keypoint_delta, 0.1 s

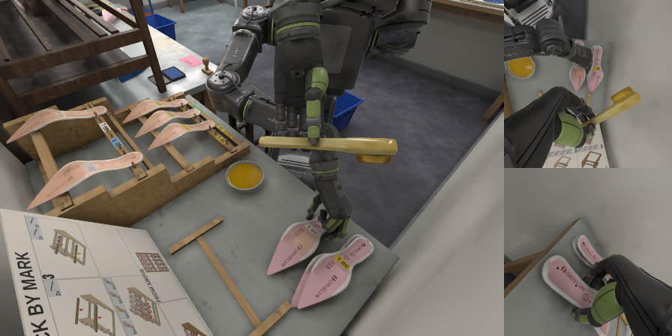R 167 558 303, -33 91 -24, 66 4 -75, 44, tips 18 11 125, 21 70 125, 4 70 124, -10 40 66, -22 39 60. L 84 231 260, -3 35 -94, -20 -92 -34, 4, tips 14 -41 122, 22 -58 126, 4 -61 125, -13 -59 122, -28 -65 110. Base. Camera 1387, -1 75 67, 100 1 0

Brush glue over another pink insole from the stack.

R501503500509500489489500511t500511500i500496499m500493498r500500500l500500500 L500500500501504502499496499t505481492i498514495r501503499l500500500 B500500500
